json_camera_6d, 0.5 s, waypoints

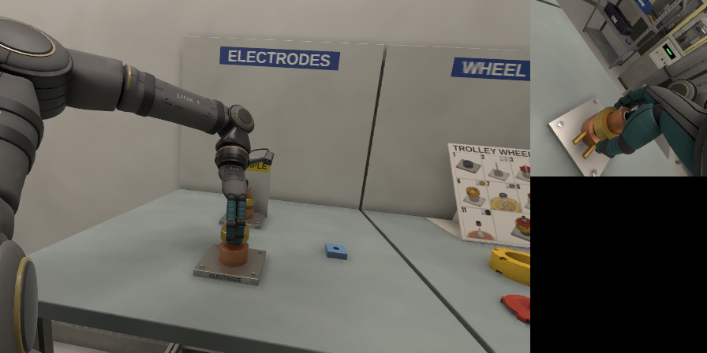R -54 96 423, -8 98 17, 11 17 -98, 56, tips 13 5 105, 20 73 106, 5 73 106. Base. Camera 1087, 9 -98 -17
{"arm": {"position": [-0.054, 0.096, 0.423], "rotation": [0.991, 0.061, 0.120, 0.108, 0.173, -0.979], "gripper": 0.056, "thumb": [0.013, 0.005, 0.105], "index": [0.020, 0.073, 0.106], "middle": [0.005, 0.073, 0.106]}, "base": [0.000, 0.000, 0.000]}

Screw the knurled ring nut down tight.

{"arm": {"position": [-0.054, 0.094, 0.423], "rotation": [0.264, -0.140, 0.954, 0.961, 0.121, -0.248], "gripper": 0.055, "thumb": [0.013, 0.005, 0.105], "index": [0.020, 0.074, 0.106], "middle": [0.005, 0.073, 0.106]}, "base": [0.000, 0.000, 0.001]}
